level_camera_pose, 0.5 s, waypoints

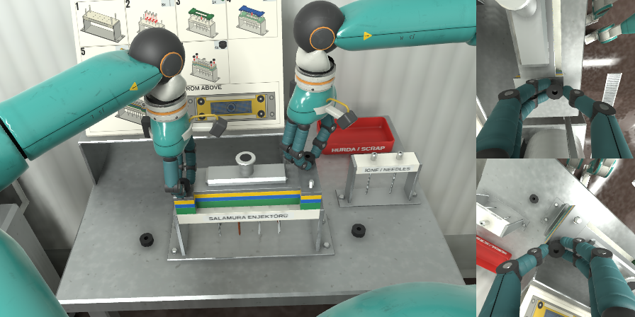R 97 503 565, -1 100 -1, -77 -1 -64, 16, tips 0 -18 146, 12 15 146, -12 16 147. L -119 503 509, 0 100 0, -9 0 -100, 17, tips 0 18 145, 12 -15 146, -12 -17 147. Base. Camera 692, -3 66 75, 100 5 0
R524626391499600499423499436016t500500500i500500500m500500500 L470626377500600500491500400017t500500500i500500500m500500500 B500500500

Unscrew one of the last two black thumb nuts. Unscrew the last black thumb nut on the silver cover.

R524626391499600500530500405001t500521490i500485493m500485494 L470626377500600500589500454001t500478490i500515494m500517493
